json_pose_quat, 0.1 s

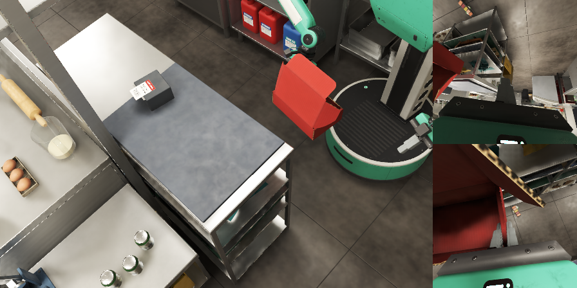R 533 -150 875, 46 0 -89, 0 -100 1, 9. L 499 351 963, 66 -22 -71, 32 95 1, 0. Base. Camera 1241 622 2161, -20 -49 -85, -81 57 -14
{"right": {"position": [0.533, -0.150, 0.875], "rotation": [0.002, 0.971, 0.003, 0.239], "gripper": 0.009}, "left": {"position": [0.499, 0.351, 0.963], "rotation": [0.373, 0.153, 0.913, -0.058], "gripper": 0.000}, "base": [0.000, 0.000, 0.000]}

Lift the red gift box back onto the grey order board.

{"right": {"position": [0.532, -0.149, 0.896], "rotation": [0.001, 0.971, 0.002, 0.239], "gripper": 0.006}, "left": {"position": [0.498, 0.351, 0.983]}}
